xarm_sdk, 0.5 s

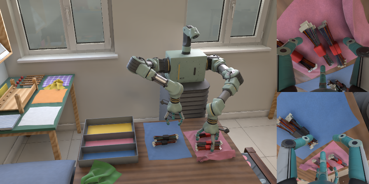R 448 -187 99, 0 0 -100, -31 95 0, 61, tips 0 -39 146, 34 19 146, -33 19 146. L 590 0 26, 0 0 -100, 100 -9 0, 119, tips 0 67 147, 59 -34 147, -58 -34 147. Base. Camera 1656 -543 973, -88 10 -47, 12 99 -2
right.set_servo_cartesian([448.2, -187.0, 99.2, 179.7, 0.0, -162.0])
right.set_gripper_position(366)
right.move_thumb(0.0, -38.9, 146.4)
right.move_index(33.5, 19.2, 146.3)
right.move_middle(-33.2, 19.2, 146.2)
left.set_servo_cartesian([589.5, -0.2, 25.8, -179.9, 0.2, 85.0])
left.set_gripper_position(712)
left.move_thumb(0.0, 67.4, 146.9)
left.move_index(58.6, -33.7, 147.0)
left.move_middle(-58.4, -34.0, 147.0)
base.move(0.0, 0.0, 0.0)

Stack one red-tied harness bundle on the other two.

right.set_servo_cartesian([448.0, -187.0, 99.3, 179.7, 0.0, -162.0])
right.set_gripper_position(367)
right.move_thumb(0.0, -39.0, 146.4)
right.move_index(33.7, 19.0, 145.9)
right.move_middle(-33.3, 19.2, 146.1)
left.set_servo_cartesian([589.7, -0.5, 19.3, -180.0, 0.2, 85.0])
left.set_gripper_position(622)
left.move_thumb(0.0, 56.4, 146.9)
left.move_index(51.1, -29.2, 147.0)
left.move_middle(-50.9, -29.0, 147.0)
base.move(-0.1, -0.1, 0.0)
